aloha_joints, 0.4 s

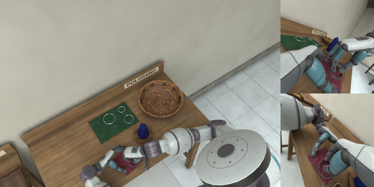R joints 55 24 -66 121 17 -80 44, 535 122 41, 4 3 -100, 85 52 5, 16, tips 21 41 153, 30 76 154, 5 77 155. L joints 31 22 -3 90 91 -90 -15, 570 148 21, -52 -66 -53, -74 67 -11, 118, tips 24 9 151, 30 -129 154, 5 -131 154. Torso joints 504. Base. Camera -5 421 1619, 46 -34 -82, -63 -78 -4
[0.535, 0.383, -0.053, 1.577, 1.585, -1.563, -0.258, 0.99, 0.024, 0.009, 0.151, 0.030, -0.129, 0.154, 0.005, -0.131, 0.154, 0.963, 0.415, -1.144, 2.105, 0.299, -1.398, 0.762, 0.13, 0.021, 0.041, 0.153, 0.030, 0.076, 0.154, 0.005, 0.077, 0.155, 0.504, 0.000, 0.000, 0.000]

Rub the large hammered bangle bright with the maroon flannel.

[0.529, 0.379, -0.056, 1.573, 1.580, -1.558, -0.267, 0.99, 0.016, 0.008, 0.151, 0.030, -0.130, 0.154, 0.003, -0.130, 0.154, 0.942, 0.433, -1.165, 2.112, 0.267, -1.377, 0.774, 0.13, 0.021, 0.040, 0.153, 0.030, 0.076, 0.154, 0.005, 0.076, 0.155, 0.504, 0.000, 0.000, 0.000]
